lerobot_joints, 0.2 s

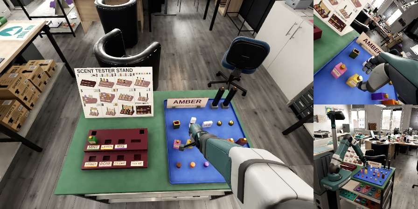R joints -81 31 116 -4 -1, 131 540 101, 1 0 -100, 14 99 0, 35, tips 15 22 124, 21 72 125, 4 72 125. Torso joints 692. Base. Head 87 53. Camera -56 247 776, 3 61 -80, 100 -5 0
{"j1.pos": -81.0, "j2.pos": 31.1, "j3.pos": 116.0, "j4.pos": -4.0, "j5.pos": -1.0, "grip.pos": 36, "thumb_x.pos": 14.6, "thumb_y.pos": 22.1, "thumb_z.pos": 124.4, "index_x.pos": 21.4, "index_y.pos": 71.6, "index_z.pos": 125.4, "middle_x.pos": 4.5, "middle_y.pos": 71.7, "middle_z.pos": 124.9, "t1.pos": 692.1, "forward.pos": 0.0, "left.pos": 0.0, "turn_left.pos": 0.0, "pan.pos": 87.1, "tilt.pos": 52.7}

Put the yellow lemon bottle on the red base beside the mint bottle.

{"j1.pos": -81.1, "j2.pos": 34.1, "j3.pos": 115.6, "j4.pos": -6.8, "j5.pos": -1.9, "grip.pos": 36, "thumb_x.pos": 14.6, "thumb_y.pos": 21.5, "thumb_z.pos": 124.2, "index_x.pos": 21.4, "index_y.pos": 72.1, "index_z.pos": 125.2, "middle_x.pos": 4.5, "middle_y.pos": 71.6, "middle_z.pos": 124.9, "t1.pos": 692.1, "forward.pos": 0.1, "left.pos": 0.0, "turn_left.pos": 0.0, "pan.pos": 87.1, "tilt.pos": 52.7}
